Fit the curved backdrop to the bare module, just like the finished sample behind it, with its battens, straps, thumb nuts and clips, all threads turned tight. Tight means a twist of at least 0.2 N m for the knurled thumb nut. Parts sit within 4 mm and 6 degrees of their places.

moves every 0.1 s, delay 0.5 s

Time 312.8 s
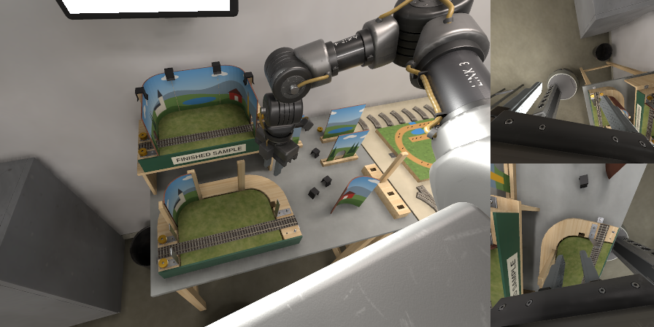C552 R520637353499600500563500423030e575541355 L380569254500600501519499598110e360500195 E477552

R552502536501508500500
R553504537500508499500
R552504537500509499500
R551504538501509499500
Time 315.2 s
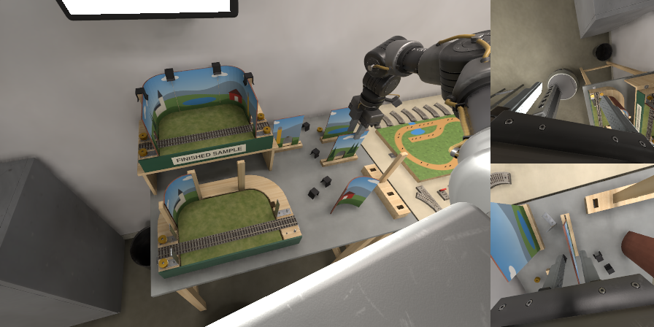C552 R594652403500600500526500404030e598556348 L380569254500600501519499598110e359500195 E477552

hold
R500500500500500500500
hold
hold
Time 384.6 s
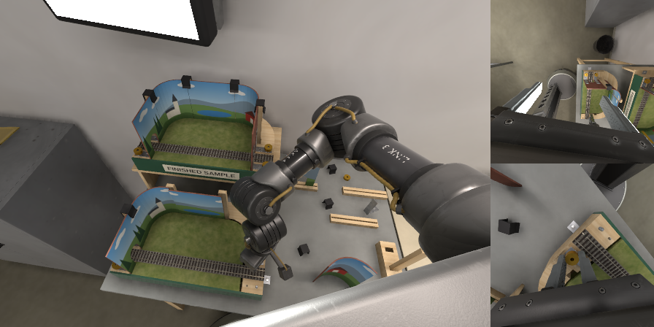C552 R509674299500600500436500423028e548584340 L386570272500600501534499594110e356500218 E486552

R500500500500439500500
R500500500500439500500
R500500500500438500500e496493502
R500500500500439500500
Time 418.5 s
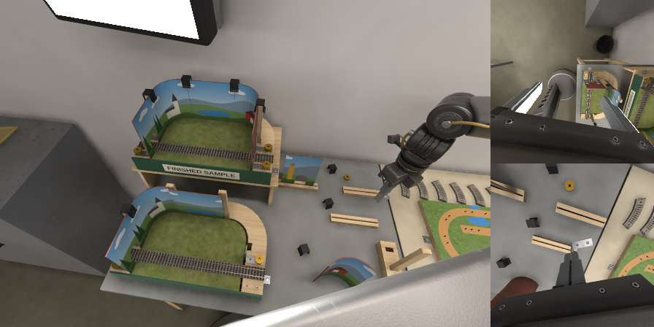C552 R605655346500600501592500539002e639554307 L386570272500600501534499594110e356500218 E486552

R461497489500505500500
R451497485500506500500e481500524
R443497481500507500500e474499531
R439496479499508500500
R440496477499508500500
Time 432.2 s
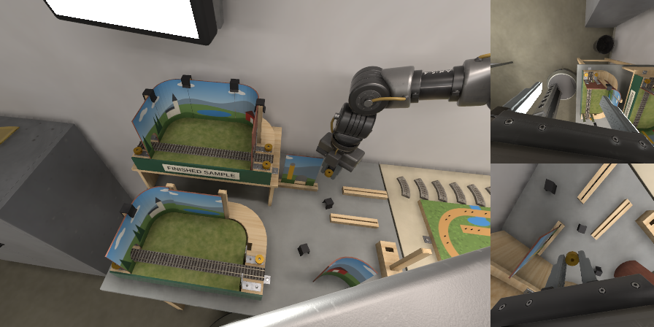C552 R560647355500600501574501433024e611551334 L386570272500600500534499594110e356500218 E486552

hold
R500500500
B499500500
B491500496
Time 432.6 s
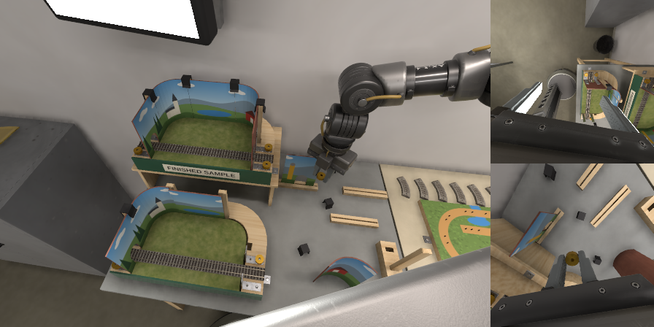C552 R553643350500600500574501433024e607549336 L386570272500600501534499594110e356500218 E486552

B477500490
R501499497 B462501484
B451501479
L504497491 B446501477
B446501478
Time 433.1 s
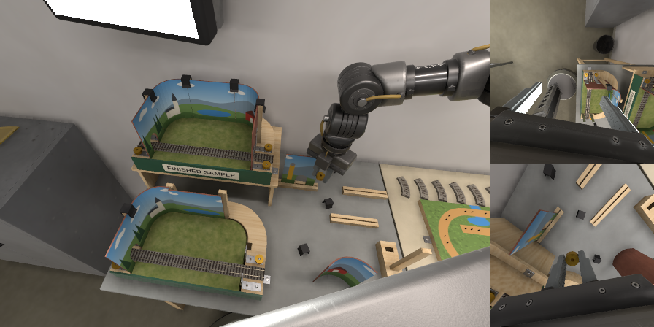C552 R553643350500600500574500433024e607548336 L386570272500600500534499594110e356500218 E486552

B452501480
B463501485
L496502506 B479500491
hold
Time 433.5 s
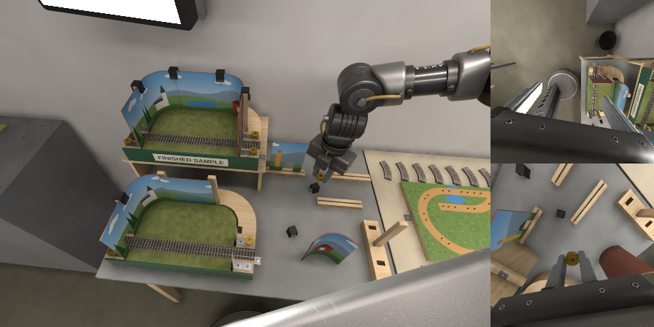C552 R553643349500600500574500433024e605549339 L386570272500600500534500594110e355500219 E486552

hold
hold
hold
hold
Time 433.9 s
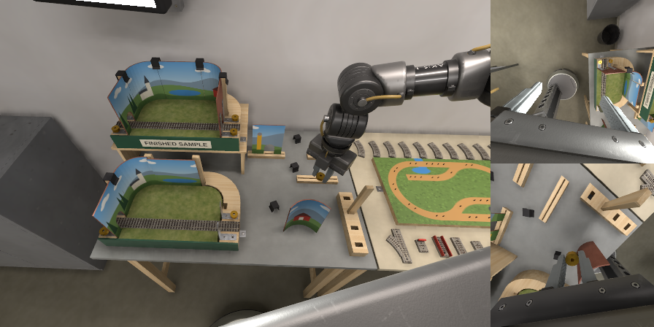C552 R553642350499600501574501433024e606549339 L386570273500600501534499594110e355500220 E486552

hold
hold
hold
hold
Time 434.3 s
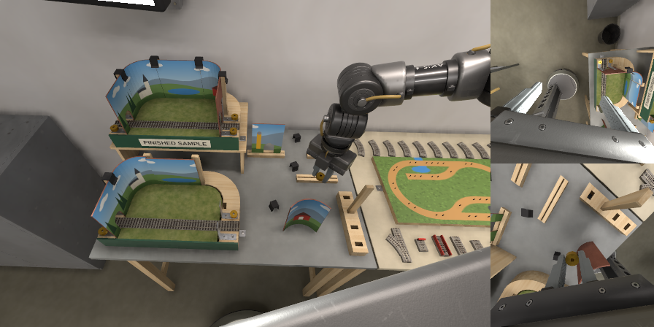C552 R553643349500600500574500433024e607548335 L386570272500600500534500594110e356500216 E486552

R495500498500491500500
R489499494500480500500
R481498489500468500500
R474497487500458500500
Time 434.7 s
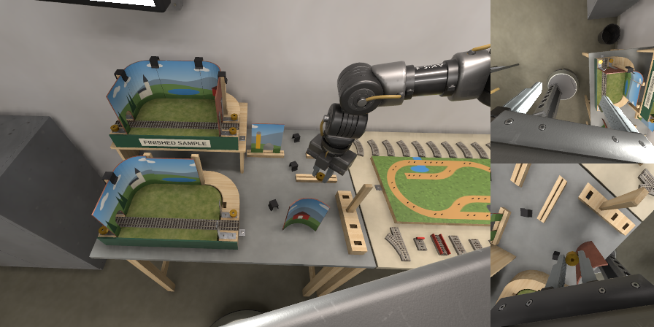C552 R553643350500600500574501433024e607549337 L386570272500600501534499594110e355500218 E486552

R472498487500454500500e475494512
R471498488500454500500 Le500500500
R471499487500453500500
R473500485500453500500
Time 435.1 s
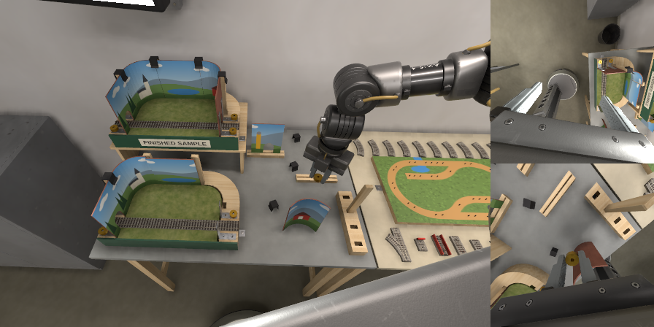C552 R550643348500600500586500448024e605549337 L386570272500600500534499594110e356500218 E486552

R473499486500453501500e472495509
R472502486500453501500
R472505487500454500500
R471509486500453500500
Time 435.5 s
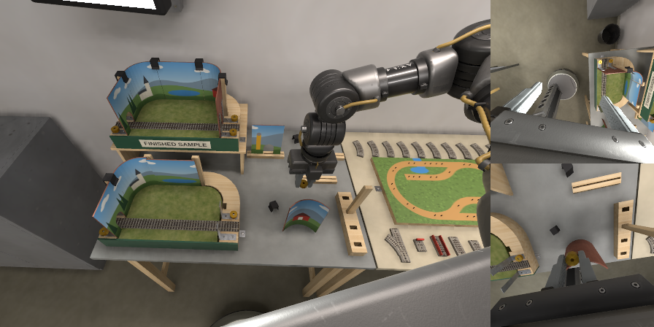C552 R539642342500600500599500512024e595547341 L386570272500600500534499594110e356500218 E486552

R472509487500453500500
R472509487500453500500
R472509486500453500500e464503503
R472509486500453501500e464502501
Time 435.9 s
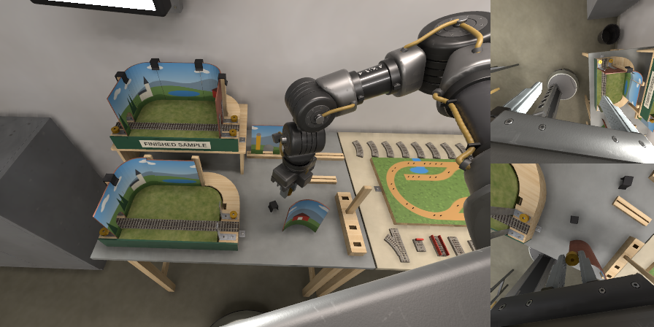C552 R527644336499600500569500573024e582548345 L386571272500600501534499594110e355501218 E486552

R472509486500453501500
R472508486500452500500
R473509486500453500500
R472509487500453500500
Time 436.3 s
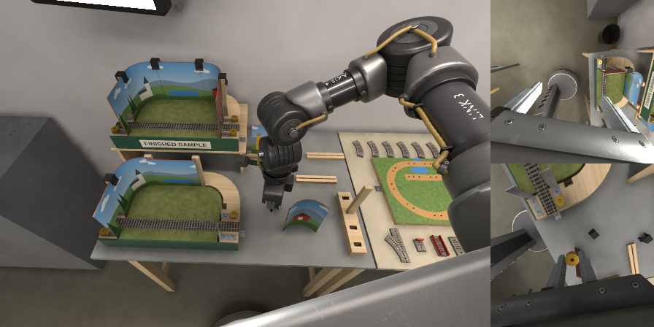C552 R515648330500600500508500600024e568551347 L386571272500600500534499594110e355501218 E486552

R472510486500453501500
R473511487500455501500
R478517490500463500500
R484524492500473500500e476512493
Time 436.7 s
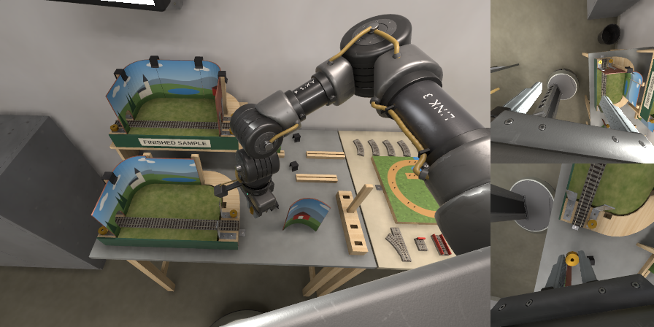C552 R503650324500600500442500582024e553550347 L386569272500600501534499594110e356500218 E486552

R492529495500485500500e484518494
R498528499
R501523500
R501516500
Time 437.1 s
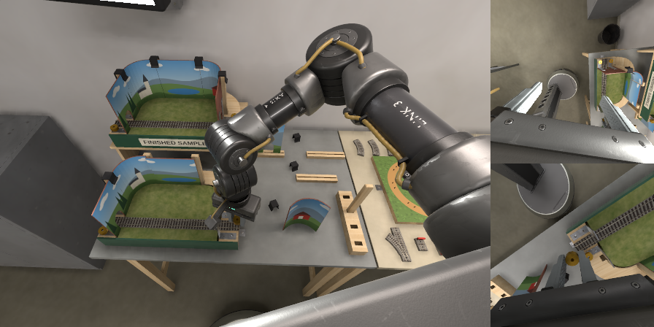C552 R492655319500600500404500529024e539553345 L386569272500600501534499594110e356500218 E486552

hold
R500502500
hold
hold
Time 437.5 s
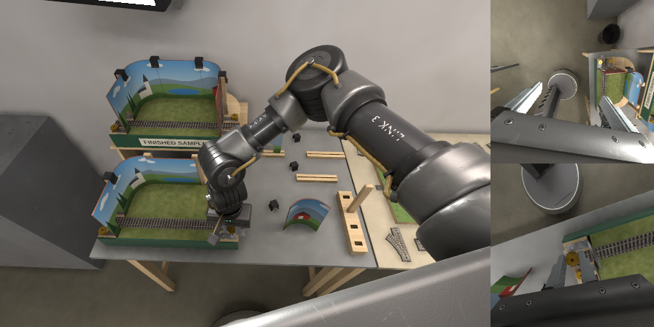C552 R489667317500600500401501511024e532560342 L386570272500600501534499594110e356500218 E486552

hold
R500501499
R500503498
R500505498
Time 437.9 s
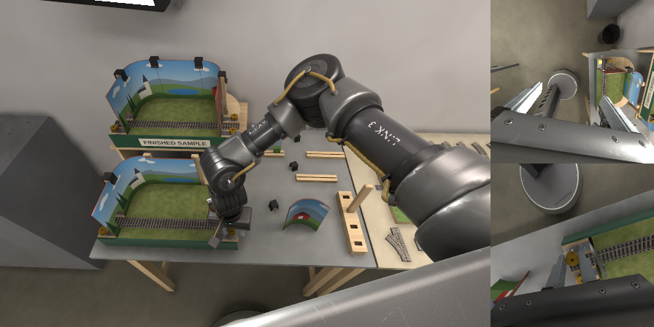C552 R489670317500600500401500511024e532564341 L386570272500600501534499594110e356500218 E486552

R500506499
R500506500
R500506500
R500506500
R501506500
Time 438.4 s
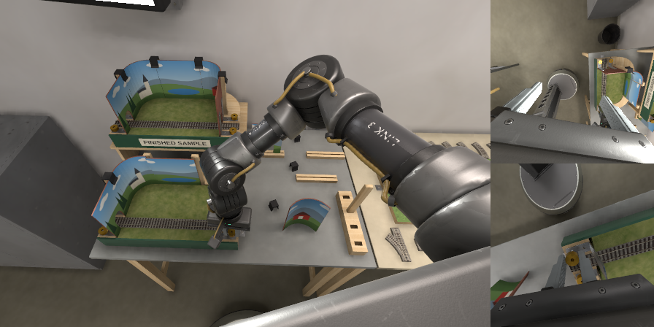C552 R489670317500600500401500511024e531564341 L386570272500600501534499594110e356500218 E486552

R500500500
hold
hold
hold
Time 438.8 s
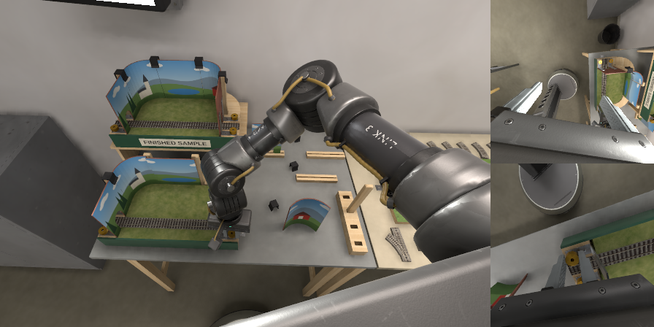C552 R489673317500600500401500511024e531567341 L386570272500600501534499594110e356500218 E486552

hold
hold
R500500500500523500500
R500500500500547500500
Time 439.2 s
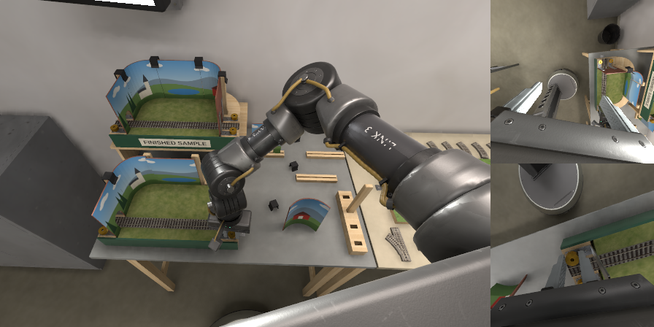C552 R489673317500600500401500511024e531567341 L386570272500600501534499594110e356500218 E486552

R500500500500557500500
R500500500500558500500
R500500500500558500500
R500500500500558500500
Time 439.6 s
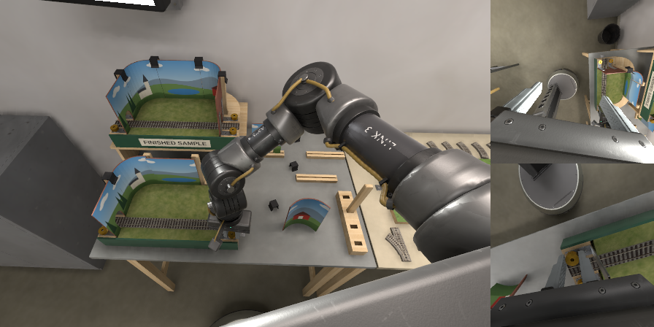C552 R489673317500600500401500511024e531567341 L386570272500600501534499594110e356500218 E486552

R500500500500559500500
R500500500500559500500
R500500500500558500500e504509498
R500500500500559500500e500500500
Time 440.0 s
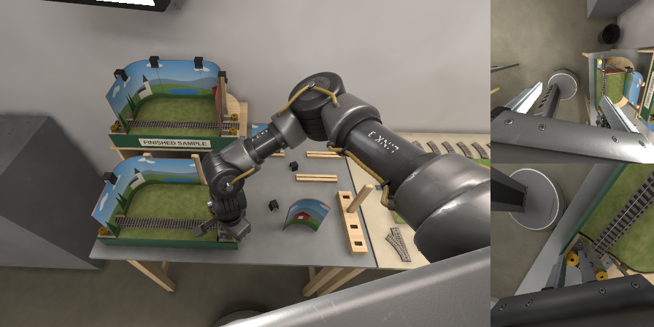C552 R489673317500600500434500575024e535573341 L386570272500600501534499594110e356500218 E486552

R500500500500559500500
R500500500500559499500e499497501
R500500500499559500500
R500500500500559500500e499499500
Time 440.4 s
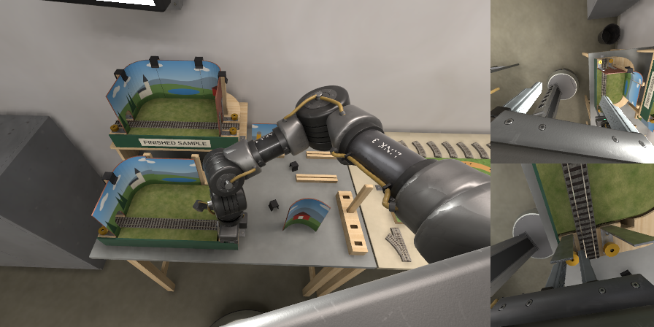C552 R489673317500600500513500599024e539579340 L386570272500600501534499594110e356500218 E486552

R500500500500559499500e499499500
R500500500500558499500e499499500
R500500500500558500500e499499500
R500500500500557500500
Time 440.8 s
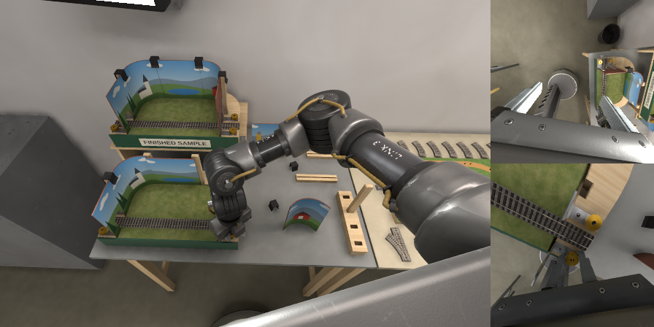C552 R489674317500600500583500556024e539579340 L386570272500600501534499594110e356500218 E486552

R500500500500558499500e500498501
R500500500500559499500e499499500
R500500500500558499500e498496501
R500500500500558500500e501501500
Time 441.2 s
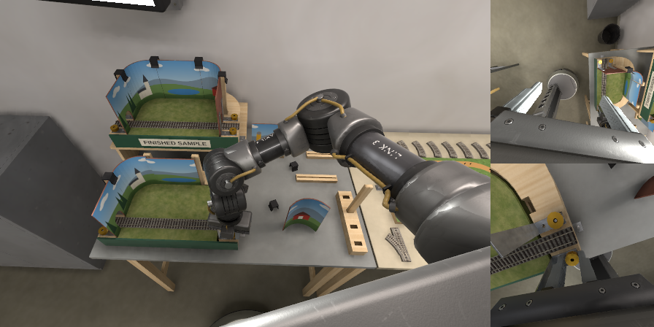C552 R489674317500600500597500474024e539580340 L386570272500600501534499594110e356500218 E486552

R500500500499558500500e501501500
R500500500499558500500e500499500
R500500500500558500500
R500500500500555500500
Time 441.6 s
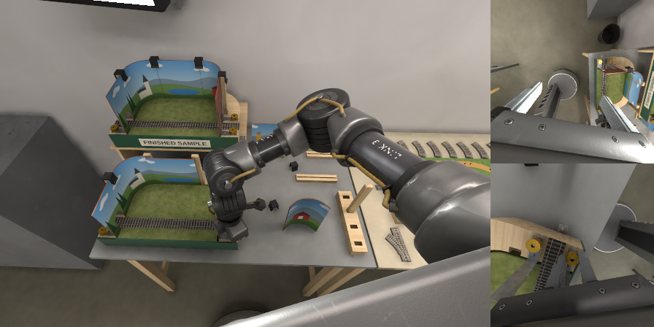C552 R489674317500600500546500411024e539580340 L386570272500600501534499594110e356500218 E486552

R500500500500535500500
R500500500500514500500
hold
hold
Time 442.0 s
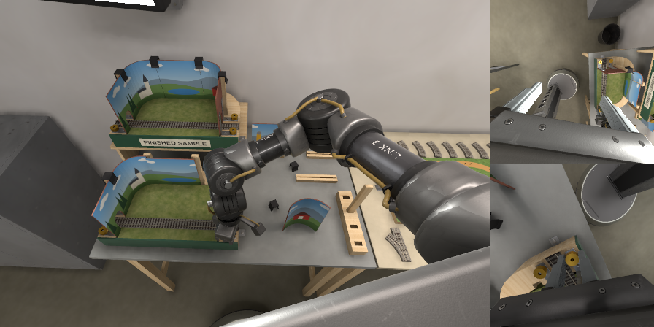C552 R489674317500600500464500407024e539579340 L386570272500600501534499594110e356500218 E486552

R500500500500500500510
R500500500500500500507
hold
hold
